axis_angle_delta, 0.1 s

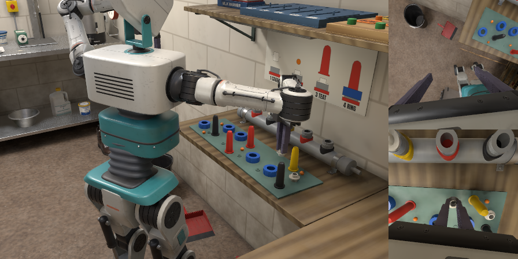R 348 -438 62, 0 0 -100, -58 -81 0, 20. L 328 196 325, 0 0 -100, 0 -100 0, 128. Base. Camera -879 -827 718, 76 49 -42, 54 -84 -1

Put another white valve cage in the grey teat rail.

right position: 2.5 -0.8 3.7; gripper: 1.5
left position: 0.0 0.0 0.0
base: 0.0 0.0 0.0
